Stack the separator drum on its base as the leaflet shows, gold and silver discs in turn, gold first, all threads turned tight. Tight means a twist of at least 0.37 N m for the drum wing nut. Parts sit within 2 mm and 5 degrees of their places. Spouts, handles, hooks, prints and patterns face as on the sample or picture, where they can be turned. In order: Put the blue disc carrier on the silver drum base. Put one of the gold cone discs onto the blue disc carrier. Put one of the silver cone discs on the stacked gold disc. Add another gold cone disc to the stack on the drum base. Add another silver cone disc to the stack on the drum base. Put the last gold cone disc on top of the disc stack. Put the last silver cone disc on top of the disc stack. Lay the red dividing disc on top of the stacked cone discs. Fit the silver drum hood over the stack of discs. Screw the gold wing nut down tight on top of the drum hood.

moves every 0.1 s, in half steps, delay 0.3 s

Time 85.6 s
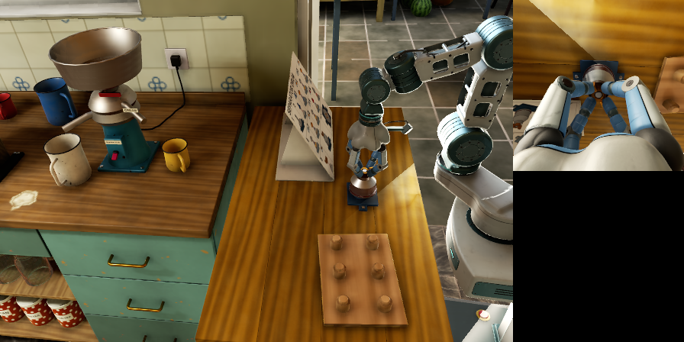C539 R559703498500600500421500438023t500480657i520500657m500521657r481500656e627613493

R498500499500546500500t500520489i470500482
R497500501500568500500
R497500501500576500500
R497500501500564500500e499500502
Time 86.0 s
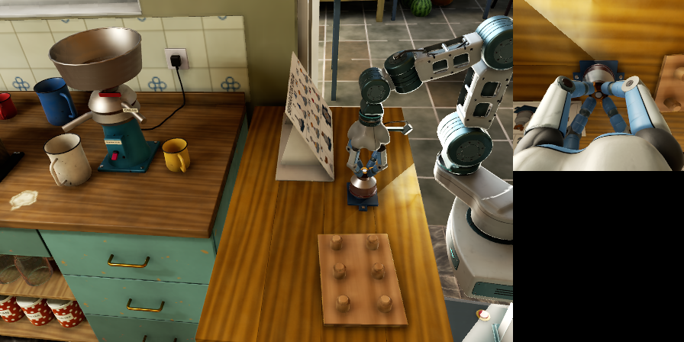C539 R559703498500600500419500442022t500480657i520500656m500521657r481500656e627613493

R497500501500538500500
hold
hold
R497500501500498500500t500517491i476500486m500475485r522500487
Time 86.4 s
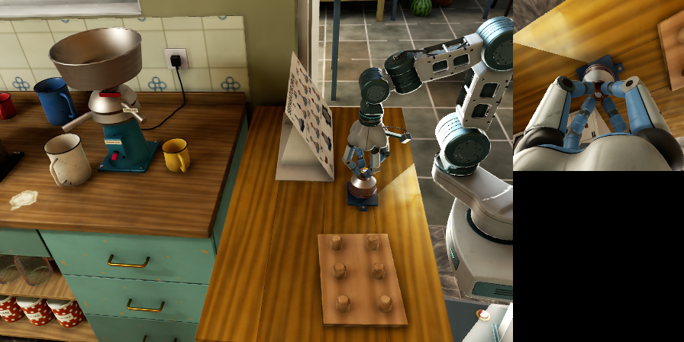C539 R559703498500600500402500481023t500480657i519500656m500521657r481500656e627613492

R497498501500486500500t500506497i490500496m500490496r509500496
R497494501500490500500t500499500i501500500m500501500r499500500
R497486501t500496500i503500500m500504500r497500500
R499470502t500495500i504500499m500505500r495500500
